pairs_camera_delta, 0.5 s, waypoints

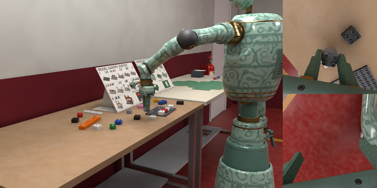R 877 378 2037, 29 95 12, -83 31 -46, 110. L 27 74 1572, 1 98 18, -33 -17 93, 30. Base. Camera 1301, -1 -98 -19

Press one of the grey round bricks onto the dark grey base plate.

R: position x=+0 y=+0 z=+0 | L: position x=+21 y=-21 z=+115 rotation rx=+0.6 ry=+30.8 rz=+5.9 grip=-12 | base forward=+0 left=+0 turn_left=+0.0
